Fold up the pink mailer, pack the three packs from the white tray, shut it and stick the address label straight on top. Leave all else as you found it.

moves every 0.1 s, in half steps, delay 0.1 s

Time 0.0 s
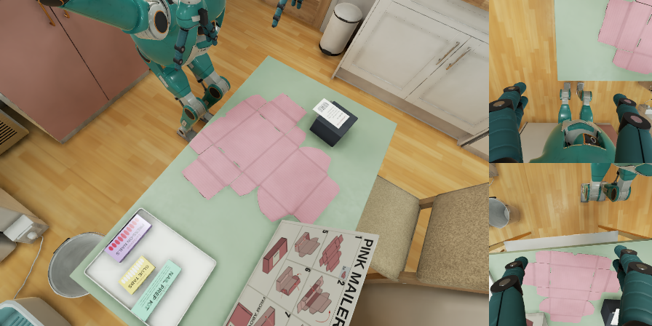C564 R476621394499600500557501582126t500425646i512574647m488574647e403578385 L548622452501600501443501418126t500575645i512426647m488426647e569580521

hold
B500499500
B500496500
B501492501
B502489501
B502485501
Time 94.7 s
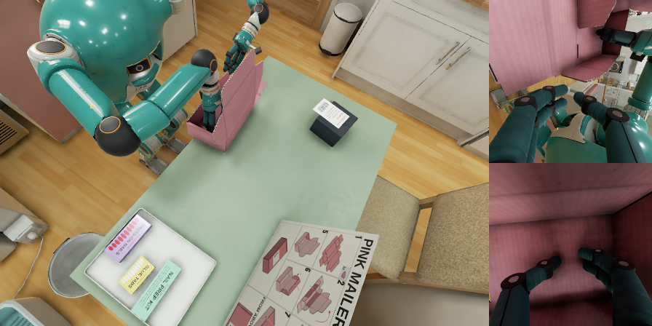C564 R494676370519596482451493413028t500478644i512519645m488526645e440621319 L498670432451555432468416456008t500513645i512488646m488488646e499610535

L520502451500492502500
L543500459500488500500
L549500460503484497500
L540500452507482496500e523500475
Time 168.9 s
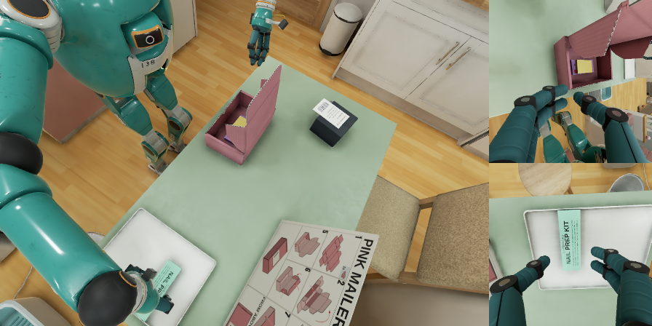C564 R461661240499600500415499552061t500460645i512538647m488539647e408601292 L522640412490579439446444437008t500513646i512488646m488488646e518582521

R499548496
R500538500
R502532500
R500528500
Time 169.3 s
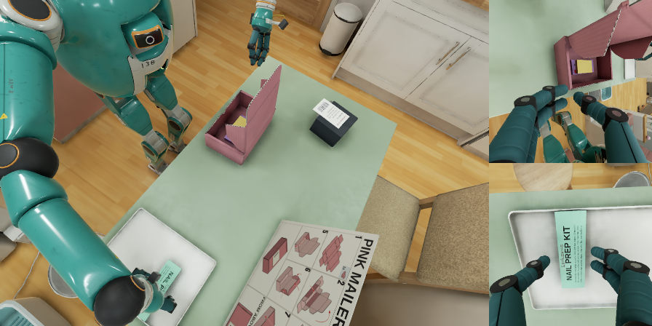C564 R461672239500600500415499552061t500460645i512538647m488539647e411606294 L522640412490579439446444437008t500513646i512488646m488488646e518582521

R500518500
hold
hold
hold
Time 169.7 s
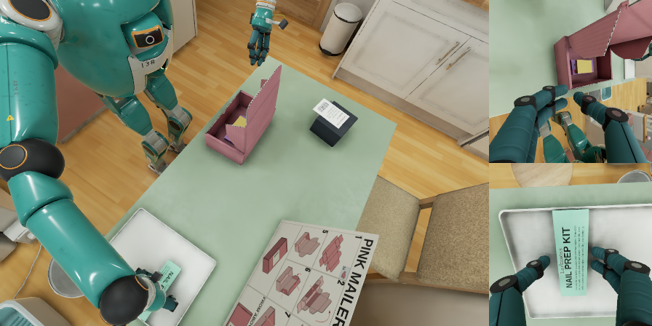C564 R461676239499600500415499552061t500460645i512539646m488539646e412607294 L522640412490579439446444437008t500513646i512488646m488488646e518582521

R500502500t500504500i500496500m500496500
R500500500t500512500i500488500m500488500
Rt500512500
Rt500512500i500488500m500488500
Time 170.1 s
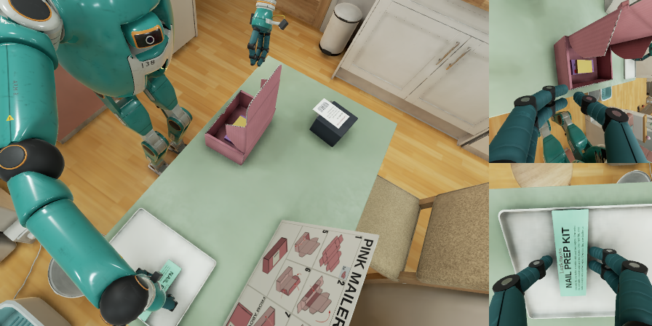C564 R461676239499600500415499552045t500469646i512531647m488531647e412607294 L522640412490579439446444437008t500513646i512488646m488488646e518582521

Rt500502500i500499500m500499500
Rt500505498i500497499m500497499
Rt500510497i500493498m500494498
Rt500514496i500491498m500491498
R502496500t500512497m500491498
R502476500t500513497i500489498m500489498
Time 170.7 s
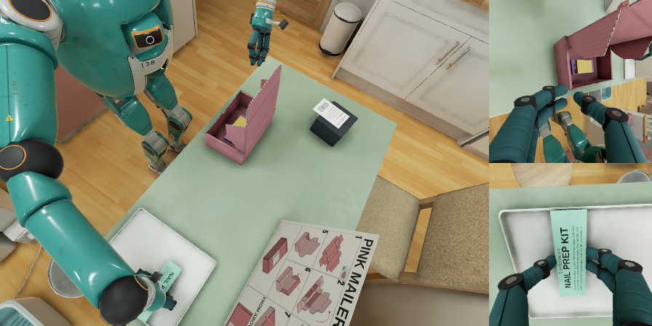C564 R461676239499600500415499552040t500472645i512529646m488529646e412607294 L522640412490579439446444437008t500513646i512488646m488488646e518582521

R501454504
R502440519
R502434535500498500500
R501430548
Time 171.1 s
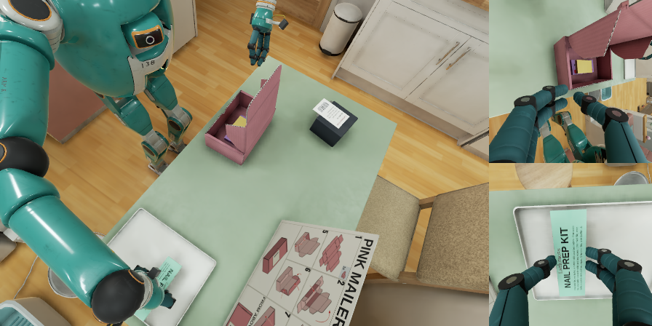C564 R462664243500600500414500552040t500471645i512529646m488528647e405602292 L522640412490579439446444437008t500513646i512488646m488488646e518582521

R500432558
R502454575
R503480591
R503492599
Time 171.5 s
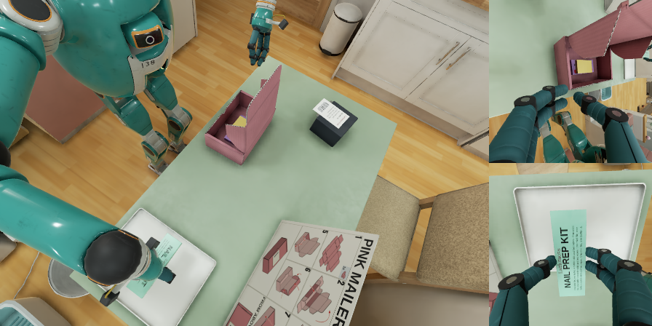C564 R462654257500600499414500551040t500471645i512529647m488528647e397597291 L522640412490579439446444437008t500513646i512488646m488488646e518582521

R505492600502498499500
R505492600
R505494600e485486501
R505494600
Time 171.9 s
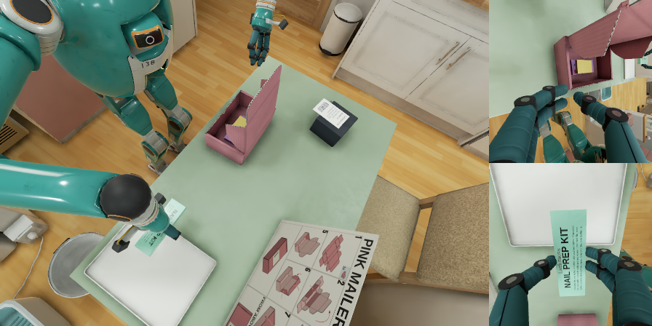C564 R463652278500600499414500551040t500471645i512529647m488528647e389595290 L522640412490579439446444437008t500513646i512488646m488488646e518582521

R505492600
R505492600
R506492600
R513496600
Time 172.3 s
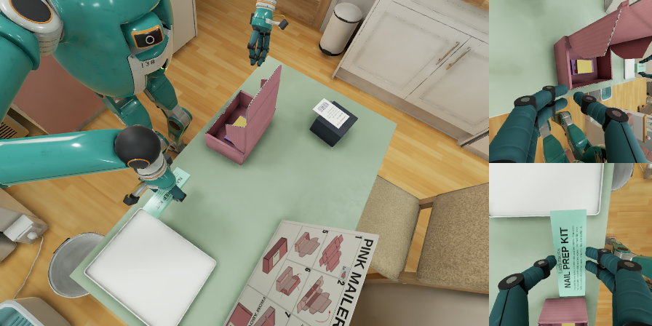C564 R463650300500600500414501551040t500471645i512529647m488528647e389593290 L522640412490579439446444437008t500513646i512488646m488488646e518582521

R520498597
R526500595
R530500596
R532500596
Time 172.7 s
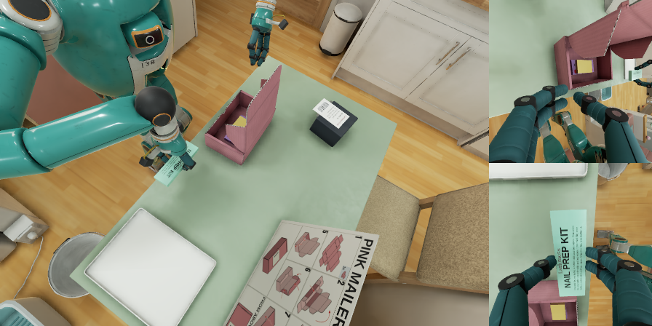C564 R469650324500600500414500551040t500471645i512529647m488528647e402598291 L522640412490579439446444437008t500513646i512488646m488488646e518582521

R532500596500498502500
R539500594
R546500589
R549500586
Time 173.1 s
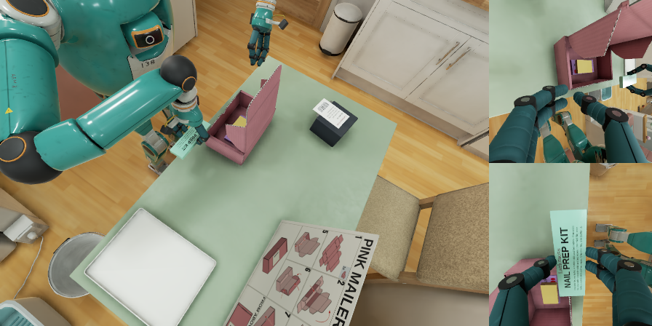C564 R476650342500600499413500550040t500471645i512529647m488528647e417602295 L522640412490579439446445437008t500513646i512488646m488488646e518582521

R551500585502500499500
R558502576
R565506563
R574508551
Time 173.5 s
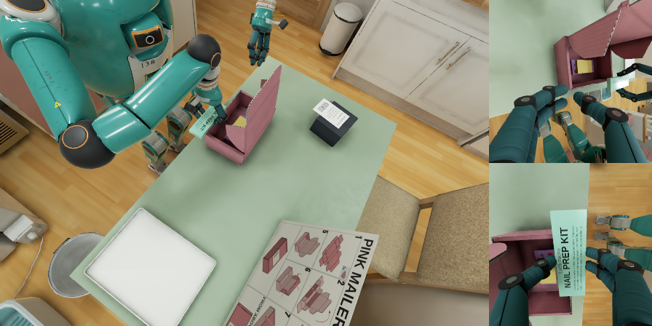C564 R488650359500600500413500550040t500471645i512529647m488528647e436605304 L522640412490579439446445437008t500513646i512488646m488488646e518582521

R579512540
R578520527
R572532516
R558542508
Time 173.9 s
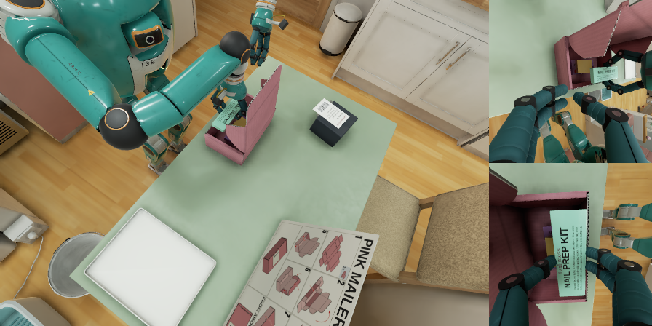C564 R505654367499600500413499550040t500471645i512529647m488528647e449606316 L522640412490579439446445437008t500513646i512488646m488488646e518582521

R542550504
R522546501
R508536500
R502530499
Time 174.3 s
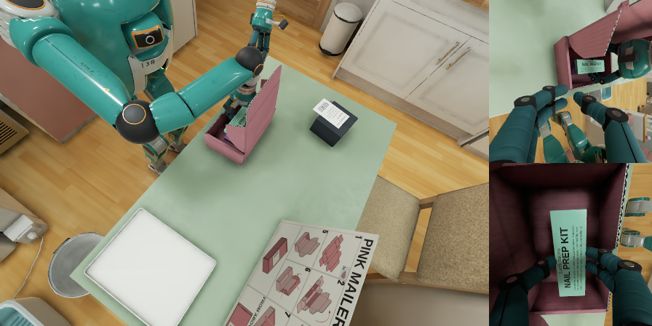C564 R512664368500600500413499550040t500471645i512528647m488528647e454610322 L522640412490579439446444437008t500513646i512488646m488488646e518582521

R500528498498500500500t500510497i500492498m500492498
R500520498t500503499i500497499m500497499
Rt500499500i500501500m500501500
Rt500498500i500502500m500502500
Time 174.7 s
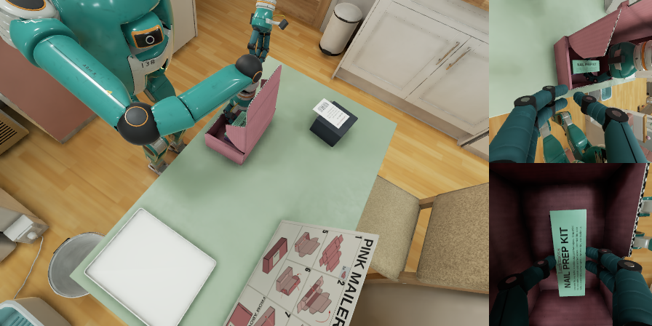C564 R513669368500600500413500550041t500470645i512529646m488529646e454612323 L522640412490579439446444437008t500513646i512488646m488488646e518582521

Rt500497500i500504500m500504500
Rt500496500i500504500m500504500
Rt500496500i500504500m500504500
hold
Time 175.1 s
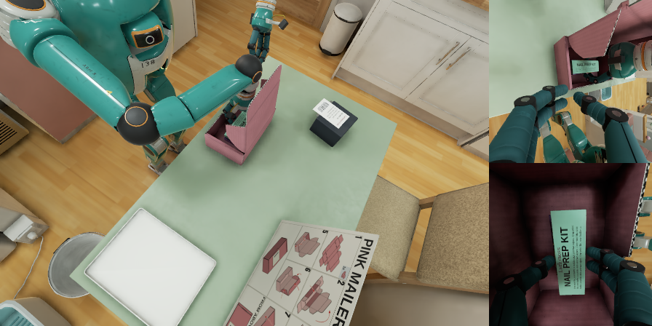C564 R513669368500600500413500550050t500466645i512533646m488533646e454612323 L522640412490579439446444437008t500513646i512488646m488488646e518582521

hold
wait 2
R496470501
R491438502t500504500i500496500m500496500
R479416503499500498500t500505500i500495500m500495500
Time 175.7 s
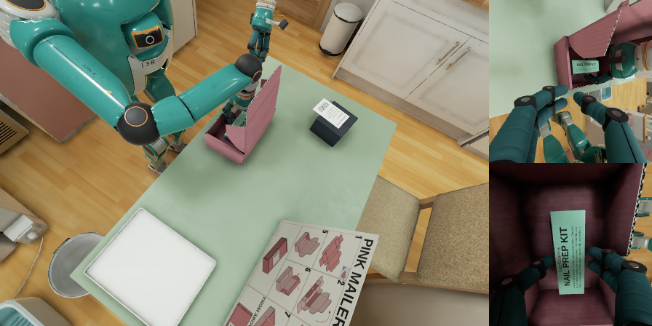C564 R512666368500600500413500550052t500465645i512534646m488534646e454611322 L522640412490579439446444437008t500513646i512488646m488488646e518582521

R466406504497500495500t500505500
R464400506494500490500t500505500i500495500m500495500e490430473
R470400505492500484500t500501500i500499500m500499500e489414477
R483400496489500479500t500506498i500495499m500495499e486416482
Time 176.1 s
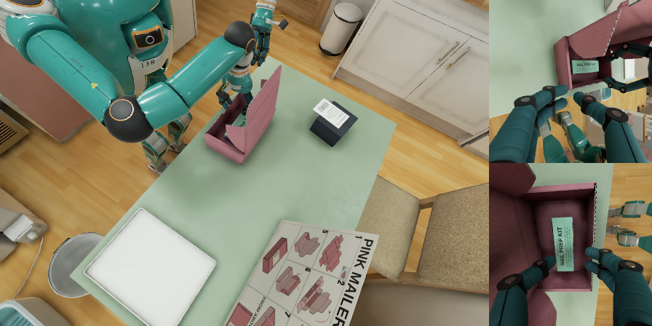C564 R506646368505600497414506550042t500470645i512530647m488529647e452600318 L522640412490579439446444437008t500513646i512488646m488488646e518582521

R496396485487500478500t500502500i500497500m500498500e482408488 L499502496498500501500
R501400480485500478500t500506499i500496499m500496499e482414491 L491520479490504506500
R506400477487500478500t500499501i500500501m500500501e479428493 L483534461481506512500
R520406468493500486500e484444498 L479542452476506515500
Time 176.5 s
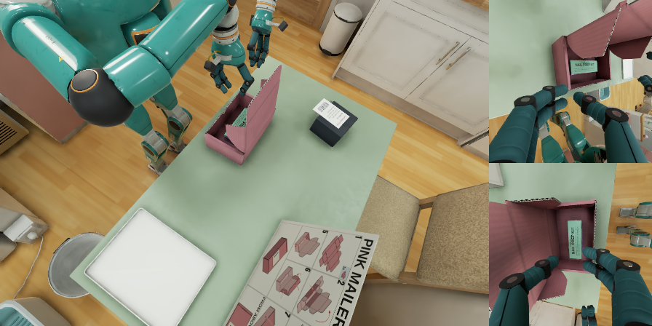C564 R505624366522597487416525548035t500474645i512526646m488526646e448581314 L522641410487577437446441440008t500513646i512488646m488488646e519584520

R537414459e486436507 L479542450474508514500
R552440455e497452514 L479542450474508514500
R561466459 L483540453476506515500
R551506467 L489526470486504509500
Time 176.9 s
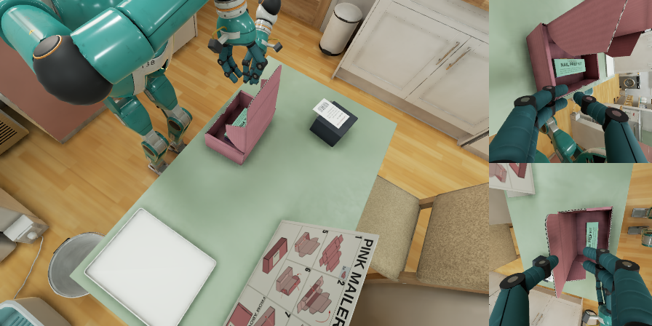C564 R512606357528595484418532548037t500473645i512527647m488527647e445568315 L516650399475562425450426455008t500513646i512488646m488488647e523597515

R536532478 L496508491495500503500
R517528490
R505510497 L500500502500500500500
hold
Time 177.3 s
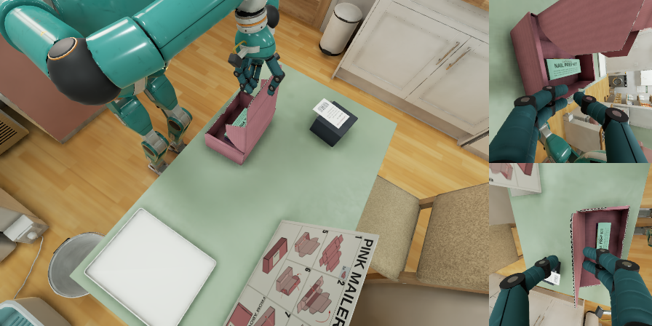C564 R520610352527595484418531548037t500473645i512527647m488527647e448571316 L515653395472556422453421461008t500513646i512488646m488488647e524603513

hold
R500514498498500500500 L500512498
R499528498 L499526498
R499534498 L499532498
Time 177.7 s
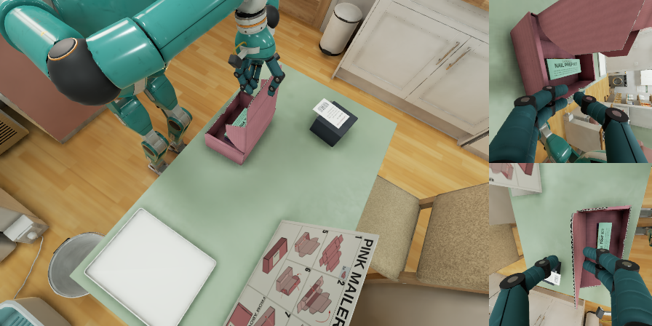C564 R521611352528595484418532547037t500473645i512527647m488527647e448571316 L515654395472555422453421461008t500513646i512488646m488488647e524604513

R499530496499500498500 L500528498
R499518496 L498522500m500495502
R500506498 Lm500489505
Lm500485506
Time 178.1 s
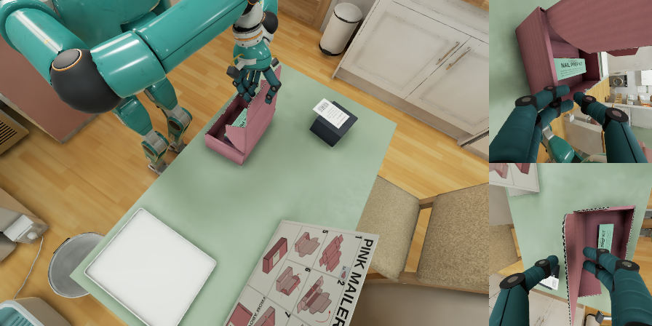C564 R520617352528594483418533547037t500473645i512527647m488527647e447575315 L515658395472555421453421461001t500513646i512491645m488499642e524607512

Li500496502m500483507
Li500495502m500481507
Li500494503m500478508
Lm500476508
R503498497 Li500494502m500474508
Li500494502m500473508
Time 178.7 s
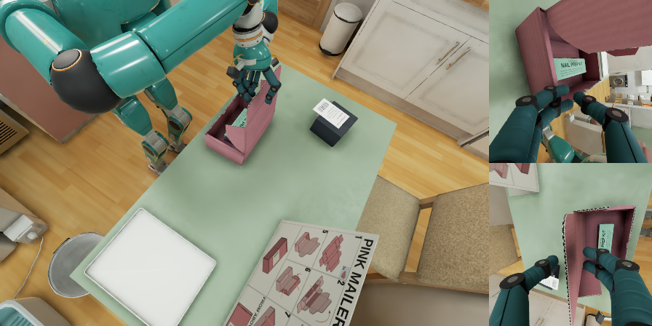C564 R520617352528594483418533547037t500473645i512527647m488527647e447575315 L515658395472555421453421461003t500513646i512490646m488497643e524606512

Li500494502m500471508
Li500494502m500470508
Lm500468508
Rt500505500i500494500m500494500 Lm500467508
Lm500466508
Rt500505500i500494500m500494500 Li500495501m500465507
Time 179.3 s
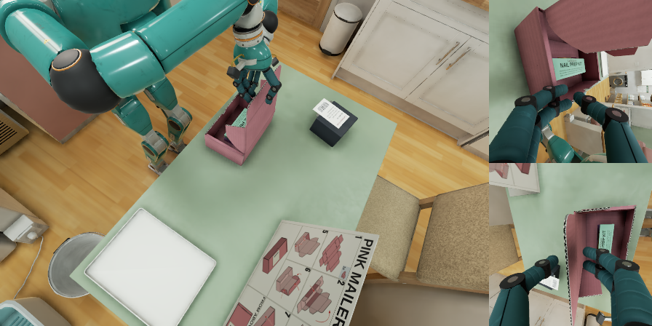C564 R520617352528594483418533547035t500474645i512526647m488526647e447575315 L515658395472555421453421461005t500513646i512488647m488495644e524606512

Rt500505500i500494500m500494500 Lm500463507
R500500498t500505500i500494500m500494500 Lm500462507
Rt500505500i500494499m500494499 Lm500461507
Rt500505500i500494499m500494499 Lm500460507
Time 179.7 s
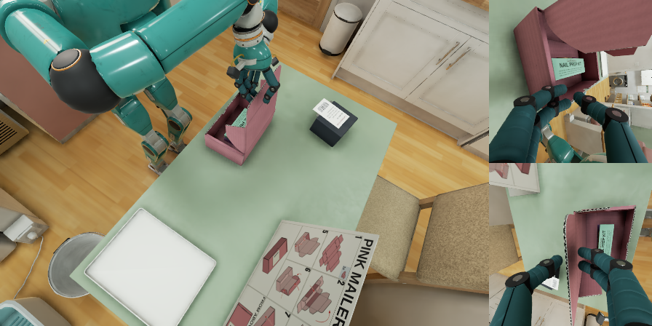C564 R520617352529594483418533547021t500480645i512518647m488518647e447575315 L515657395472555421453421461006t500513646i512486647m488494645e524606512

Rt500505500i500494500m500494500 Li500498500m500459506
Rt500505500m500495500 Lm500458506
Rt500505500i500495500m500495500 Lm500458506
Rt500505500i500494500m500495500 Li500499500m500457505
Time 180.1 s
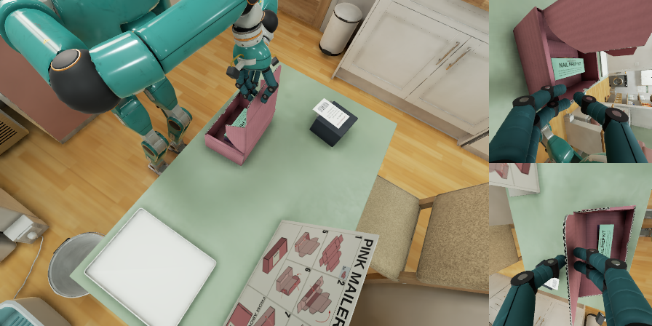C564 R520617351529594483418533547008t500486645i512512647m488512647e447575315 L515657394472555421453421461007t500513646i512486647m488493645e524606512

Rt500505500i500494500m500495500 Li500500501m500456505
Rt500505500i500495500m500495500 Li500501500m500455505
Rt500504498i500496498m500496498 Li500502500m500455505
Rt500512493i500491495m500491495 Li500503499m500454505
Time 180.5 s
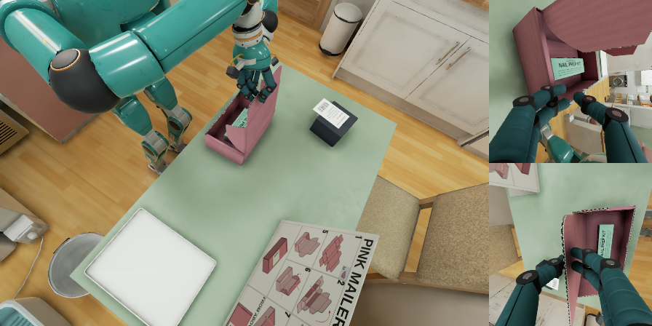C564 R520616351529594483418533547001t500490646i512508648m488508648e447574315 L515657394472555421453421461007t500513646i512485647m488492645e524606512

Rt500519489i500485492m500485492 Lm500453505
R500502500498500493500t500520489i500484492m500485492
R495504505490500481500t500520489m500485492 Lm500452505
R490506506484500473500 Lm500452504
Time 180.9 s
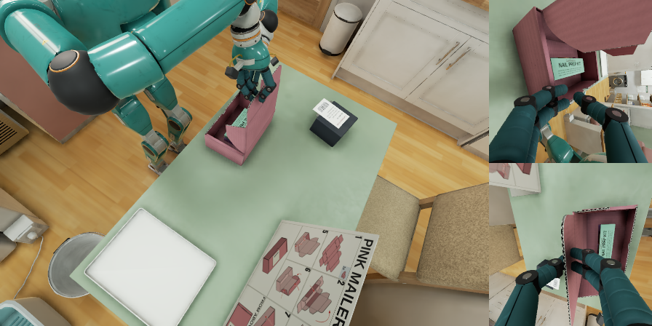C564 R520617352532593481420537547000t500491645i512507646m488507646e447575314 L515657394472555421453421461006t500513646i512488647m488492646e524606512

R488506507482500471500m500485493 Lm500452504
R493508504482500471500
R500510500482500471500
R510512494485500470500
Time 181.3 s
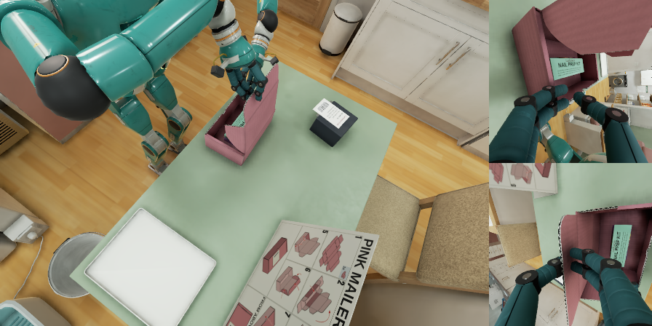C564 R518618353553579469432562539000t500491645i512506646m488506646e443575311 L515657394472555421453421461007t500513646i512488647m488491646e524606512

R517518490485500470500
R524524485482500471500
R529530484482500473500
R533540481483500475500i500487494m500487494e510530502
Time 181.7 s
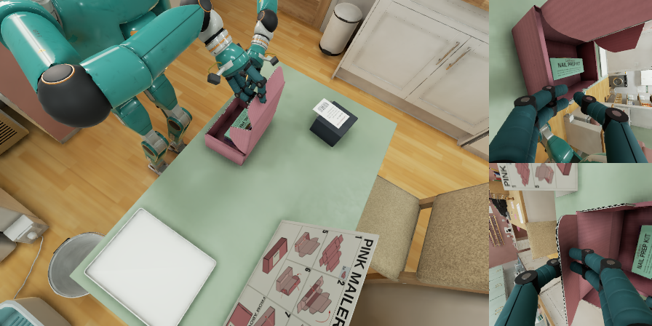C564 R521619351568563461446578531000t500490645i512505646m488505645e443578310 L515657394472555421453421461007t500513646i512488647m488490646e524606512

R538550478487500478500e510534502
R539556476490500483500
R538556478489500485500
R529544482493500488500
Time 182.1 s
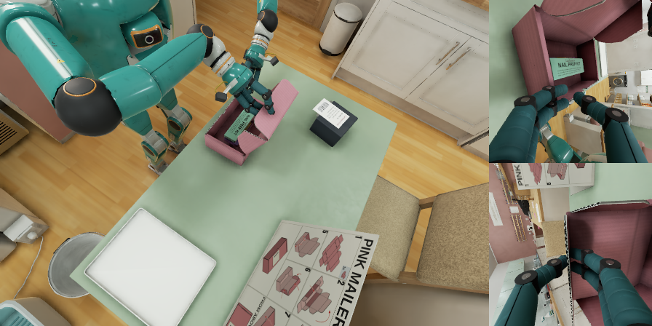C564 R528626347577547456460588524000t500491645i512505646m488505646e445585310 L515657394472555421453421461007t500513646i512488647m488491646e524606512

R516528492497500495500
hold
hold
hold
R503510495500502502500t500510495i500493497m500493497
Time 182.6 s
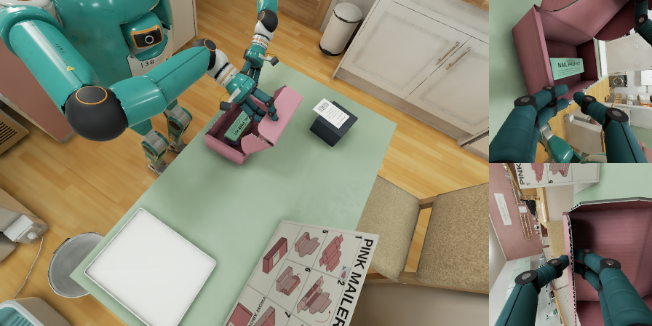C564 R531630345579541455464591521000t500491644i512505646m488506646e446589311 L515657394472555421453421461007t500513646i512488647m488490646e524606512

R504510493t500499500i500499500m500499500
Rt500498500i500501500m500501500
Rt500498500i500503500m500503500
Rt500498500i500505500m500505500
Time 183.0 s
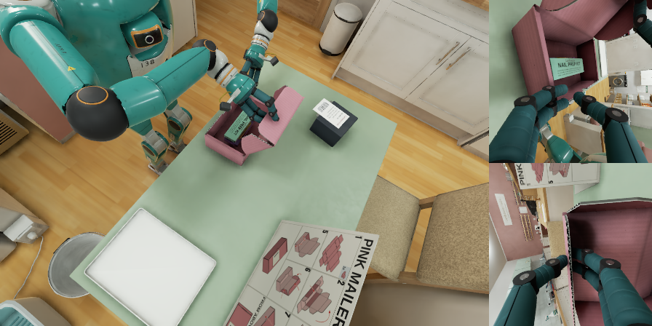C564 R531630345579541454465591521002t500487645i512506646m488507646e446589311 L515657394472555421453421461007t500513646i512488647m488490646e524606512

Rt500493500i500511500m500510500
Rt500486499i500516500m500515500
R501504496t500485499m500513500
R486488505m500510501
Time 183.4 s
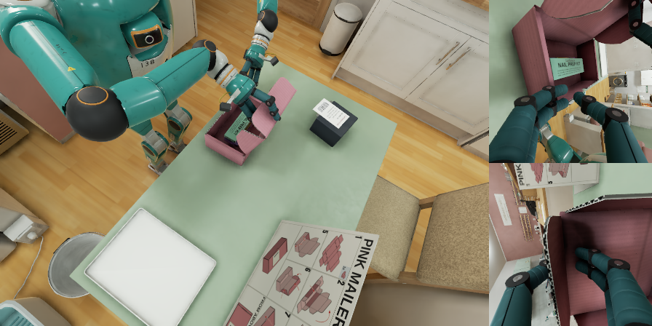C564 R531630345579542454464591521023t500477645i512518646m488517646e446589311 L515657394472555421453421461007t500513646i512488647m488490646e524606512

R472470514t500495500i500506500m500508500
R466454521t500492501i500512500m500515500
R466442523t500497501i500508500m500509500e498458501
R469434519503500505500m500505500
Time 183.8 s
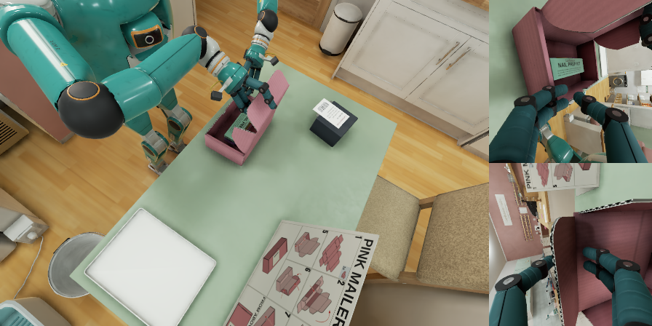C564 R524622349578542454464591521046t500467645i512529646m488530646e445586310 L515657394472555421453421461007t500513646i512488647m488490646e524606512

R473436516508500510500t500501500
R487454509519500525500m500499500
R503472505529498542500
R510480502536496548500
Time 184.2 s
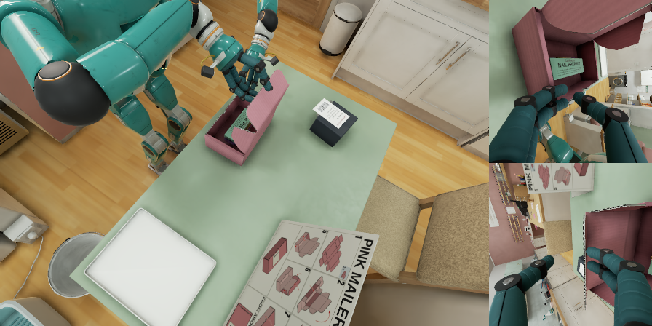C564 R519611352572556459452583529048t500467645i512532646m488532646e443577310 L515656394472555421453421461007t500513646i512488647m488490646e524606512

R507484504538496548500
R508484502538496548500
R510484502537494550500
R509486504537494550500
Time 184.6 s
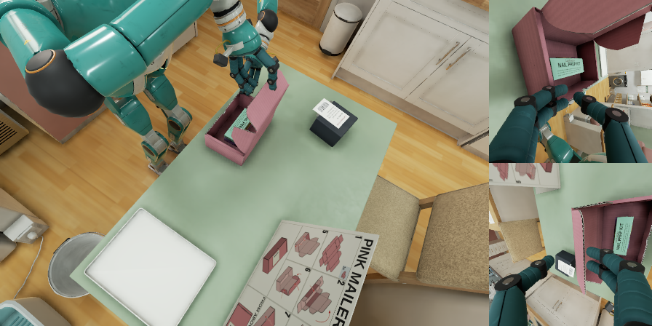C564 R520607353547586481427550546048t500467645i512532646m488532646e442572311 L515657394472555421453421461007t500513646i512488647m488490646e524606512

R507486504538496548500
R508486502536496548500
R510488500532496545500
R508494500522498528500
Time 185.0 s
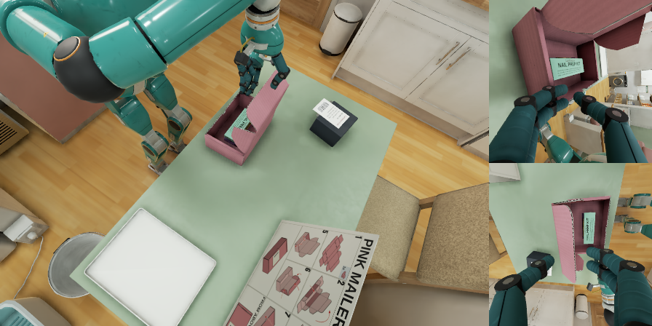C564 R520604355512599508414507551048t500467645i512532646m488532646e449572318 L515657394472555421453421461007t500513646i512488647m488490646e524606512

hold
hold
hold
hold
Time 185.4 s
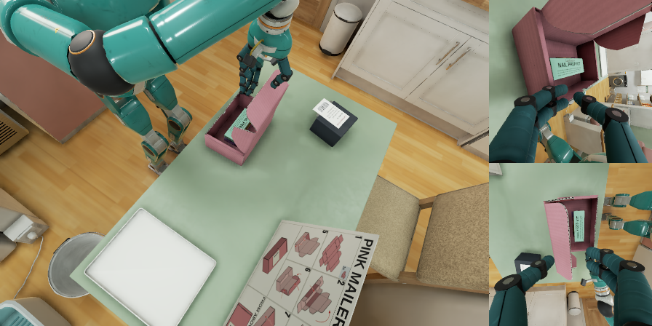C564 R520603355504599514414497551048t500467645i512532646m488532646e453572322 L515657394472555421453421461007t500513646i512488647m488490646e524606512

hold
R505504497
R505506497
R505506497
hold
R504504499
